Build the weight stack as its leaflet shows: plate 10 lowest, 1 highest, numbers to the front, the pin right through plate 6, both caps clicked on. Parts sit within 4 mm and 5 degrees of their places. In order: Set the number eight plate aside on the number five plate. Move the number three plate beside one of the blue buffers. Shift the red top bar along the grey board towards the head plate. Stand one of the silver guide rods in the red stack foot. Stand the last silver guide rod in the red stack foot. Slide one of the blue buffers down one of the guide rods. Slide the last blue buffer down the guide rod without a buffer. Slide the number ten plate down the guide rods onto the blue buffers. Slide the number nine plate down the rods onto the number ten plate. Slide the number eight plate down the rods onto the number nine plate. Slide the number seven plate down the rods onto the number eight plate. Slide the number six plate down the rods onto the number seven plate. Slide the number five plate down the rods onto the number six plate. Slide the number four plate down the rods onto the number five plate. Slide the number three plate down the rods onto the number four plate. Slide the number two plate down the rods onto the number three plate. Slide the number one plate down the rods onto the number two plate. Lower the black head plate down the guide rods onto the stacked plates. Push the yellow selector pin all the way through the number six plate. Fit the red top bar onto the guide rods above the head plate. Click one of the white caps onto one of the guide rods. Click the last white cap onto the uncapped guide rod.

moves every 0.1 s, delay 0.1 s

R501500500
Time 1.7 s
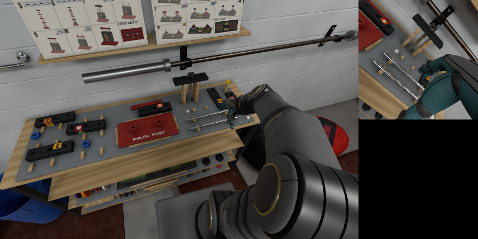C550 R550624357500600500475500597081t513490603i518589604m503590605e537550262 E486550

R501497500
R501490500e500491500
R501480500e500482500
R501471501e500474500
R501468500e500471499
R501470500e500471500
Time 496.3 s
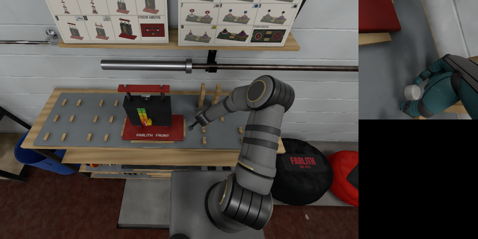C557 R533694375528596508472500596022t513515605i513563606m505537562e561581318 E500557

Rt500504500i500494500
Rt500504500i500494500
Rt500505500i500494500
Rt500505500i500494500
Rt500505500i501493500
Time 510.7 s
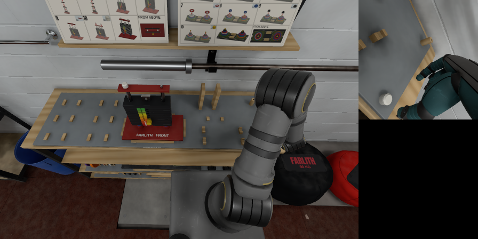C557 R610675337529596499502500600036t513506604i513573606m505537562e556564305 E500557

R516495517500500501500t500504500
R518500519500499502500i500497500
R517508516i500501500
R514513510t501511499i501490499m500500499
R508518500500500501500t500501500i500499500m500500501
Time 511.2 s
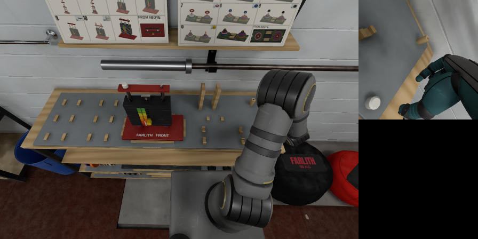C557 R615674343528596499501500600030t513511604i513570606m505537562e558566307 E500557

R502521492500500500500t500509499i500491499m500499500
R496526484500500499500t499495500i499503500m500500501
R493530479500501498500i500502500
R493531481e495526521
R495530485e491531524
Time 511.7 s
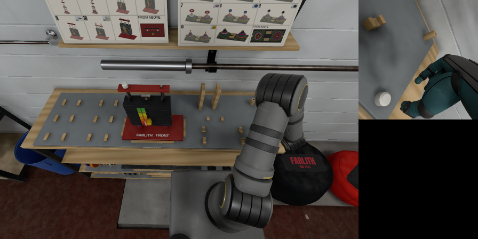C557 R615683340528596499501501600025t513514604i512566605m505537562e561573312 E500557

R497526492501500499500e490531523
R499521496e492527518
R500514498
hold
R501502499
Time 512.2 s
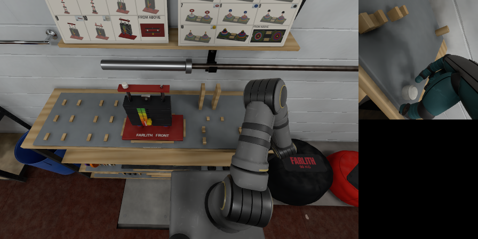C557 R614693337529596499502500600028t512511604i513567606m505537563e559584320 E500557

R501500499500500500500
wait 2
Rt501506500i500495500
hold
Ri500495500
Rt500504500i500494500
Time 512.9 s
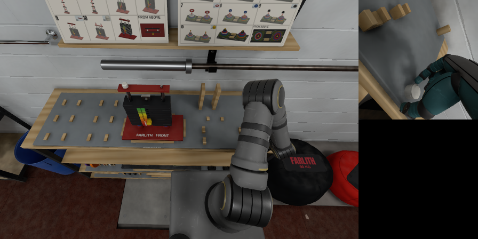C557 R614694337530596499502500600023t513515604i513564606m505537563e559585320 E500557

Rt500504500i500494500
Ri500494500
Rt500503500i500494499
Rt500503500i500494499
Rt500504500i500494500
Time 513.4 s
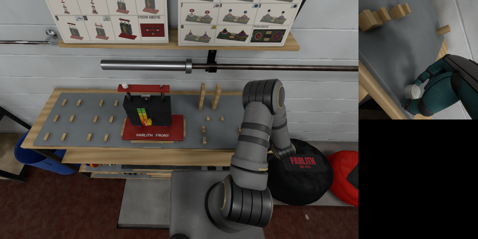C557 R614694337529596500502500600014t513520604i513557606m505537563e559585320 E500557

hold
Rt500502500i500498500
Rt500506499i501494498m500500499
Rt501513496i502488495m500500497
Rt501519494i503483493
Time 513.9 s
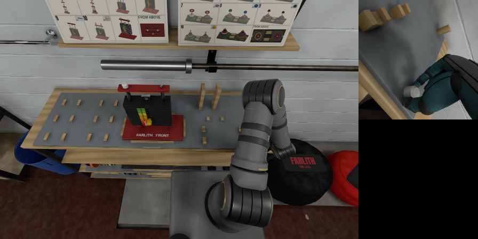C557 R614694337529596499502500600010t513522605i513552605m505537562e559585320 E500557

Rm500500497
Rt501518494i503483493m500500497
hold
Rm500500497
hold
hold
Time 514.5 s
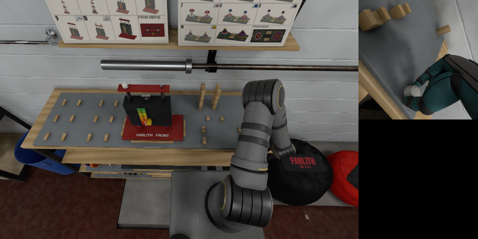C557 R614694337529596499502500600008t513524604i513551605m506537556e559585320 E500557

R500490501m500500498
R497481503
R491473508
R484469514t502518494m500500498
R475466522500499500500
R466464529499497500500
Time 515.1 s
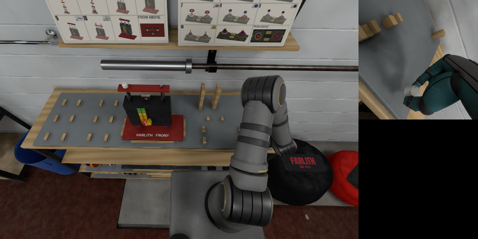C557 R611688339530596500501500600008t513524604i513551605m506537554e555579318 E500557

R460462533499494501500
R455461536499492501500
R453460537500490501500
R452461537500488501500
R451461537500487501500
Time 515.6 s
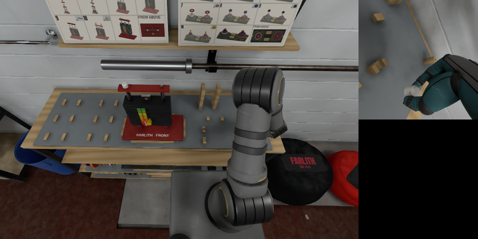C557 R596674352529596501494501600008t513524604i513551605m506537553e544565308 E500557

R451461536499486502500
R450461535499486502500
R449461534500485501500
R448461532500485501500
R446461530500485501500
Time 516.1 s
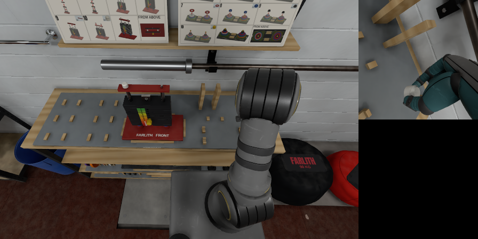C557 R578660365527596504478502598008t513524604i513551605m506537553e541555295 E500557

R445461527500485501500
R444461525501485501500
R442461520501485501500
R441462516501485501500
R440462510501486500500
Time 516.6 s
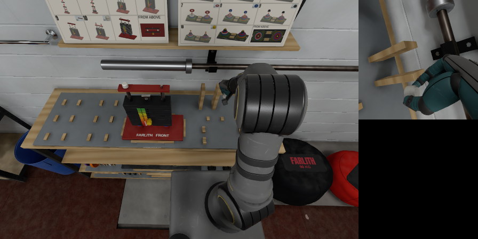C557 R554644377524596511457501590008t513524604i513551605m506537553e538552289 E500557

R439462504501487500500
R438462498501488500500
R438463493501489500500
R438464488501491500500
R439464484
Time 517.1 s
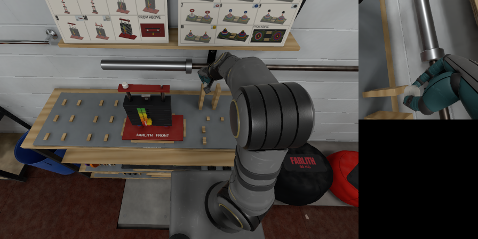C557 R530630380522596516441500581008t513524604i513551605m506537553e535550281 E500557

R439465479501497500500
R440466476
R441469473500499499500
R444471472
R450476473
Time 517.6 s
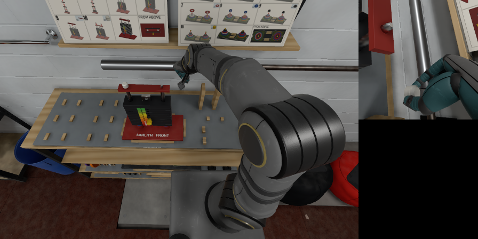C557 R506617372522596518437500578008t513524604i513551605m506537553e537548273 E500557

R457481475501500500500
R465488478
R472494481
R482498487
R490499492
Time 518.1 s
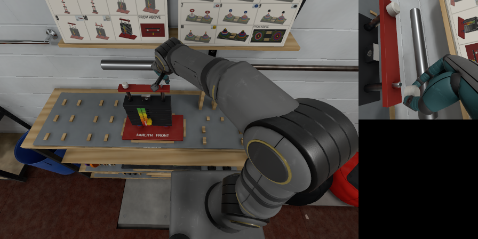C557 R489611364523596519437500577008t513524604i513551605m506537553e538547270 E500557

hold
hold
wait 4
R502499497
hold
hold
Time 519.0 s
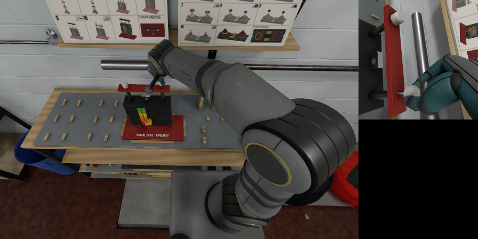C557 R486611362523596519437500577008t513524604i513551605m506537553e538547270 E500557

hold
R501498498
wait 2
R501502499
R502506499
R502509499501501500500
R502509499
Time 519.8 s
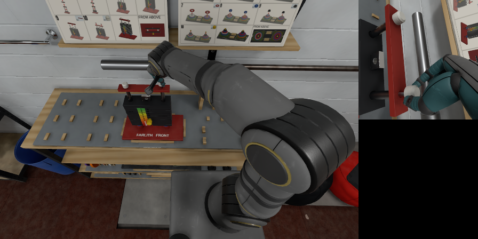C557 R486612362523596519437500577008t513524604i513551605m506537553e538547270 E500557

R502509499
R501508498
R502507498
R501506498
hold
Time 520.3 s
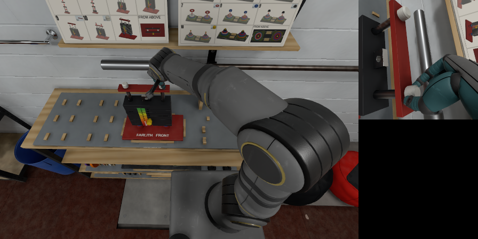C557 R486615362523595519437499578007t513524604i513551605m506537553e536548271 E500557

hold
hold
R502499498
R502495498
R502494498
hold
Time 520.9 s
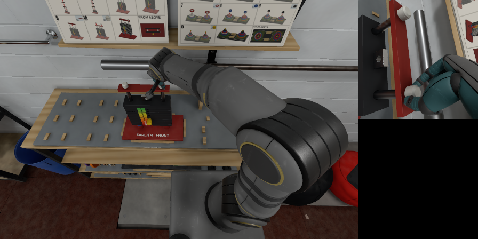C557 R486615362523595519437499578007t513524604i513551605m506537553e536548271 E500557

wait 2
Rt501514496i502487496m500501500
Rt501505499i501496499m500501500
Rt500499500i500501500m500499500
Rt500499500m500499500
Rt500498500i500501500
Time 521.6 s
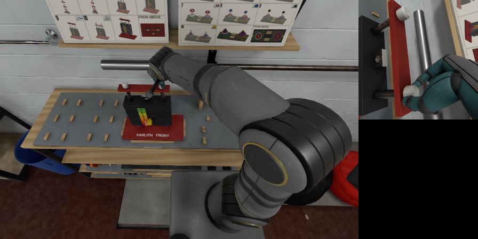C557 R486615362523595519437499578010t514522604i513553605m506537553e537548270 E500557

Rt500498500i500502500
Rt500495500i500506500m500500502
Rt499489500i500513500m500500505
Rt499491500m500499506
Ri500508500m500500505
Rm499500505
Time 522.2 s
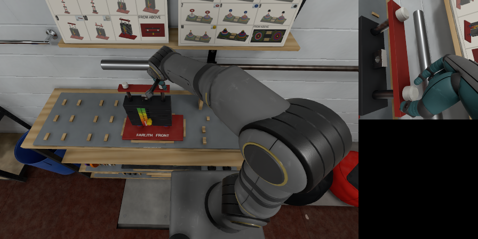C557 R486614362523595519437499578025t513513604i513564605m506536557e537548270 E500557

hold
hold
hold
R500490497
R497481495
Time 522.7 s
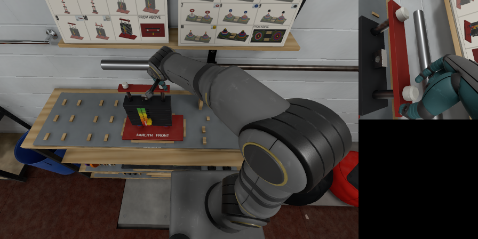C557 R486614362523595519437499578028t513511604i513567605m505536562e537548270 E500557

R493470492499500500500
R489465490499500499500
R483464486497500496500
R478466482495500493500
R475471477494500492500
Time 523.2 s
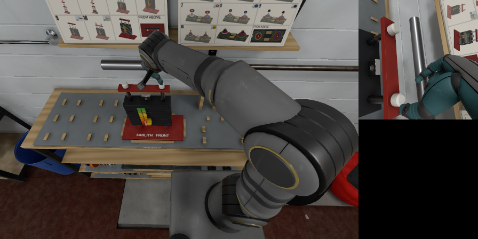C557 R482604359525595518437502578028t513511604i513567605m505536562e538547270 E500557

R477477474494501492500
R484483471
R492488468
R502493465501500501500
R510496463503499504500
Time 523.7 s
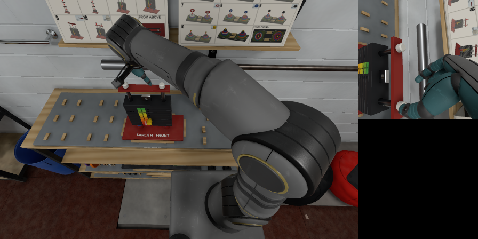C557 R475596349532594512438511578028t513511604i513567605m505536562e535548269 E500557

R520499464505499507500
R527501466506499508500
R529502471505499507500e555506498
R527502478504500505500e543508499
R518501486
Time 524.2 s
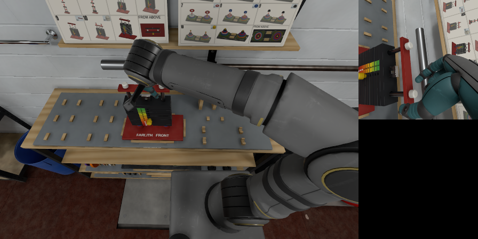C557 R482596337524595518437501578028t513511604i513567605m505536562e555548267 E500557

hold
hold
hold
hold
hold
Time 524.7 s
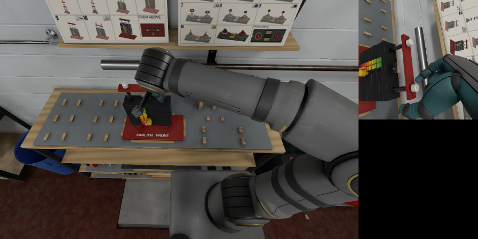C557 R485597334523595520437499578028t513511604i513567605m505536562e563550267 E500557

hold
hold
hold
hold
hold
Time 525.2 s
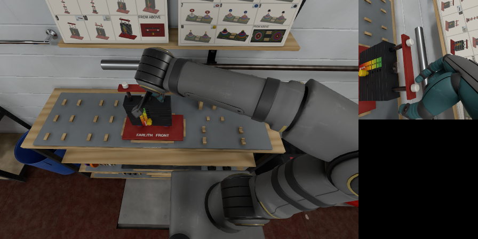C557 R485597334523595519437499578028t513511604i513567605m505536562e563549267 E500557

done
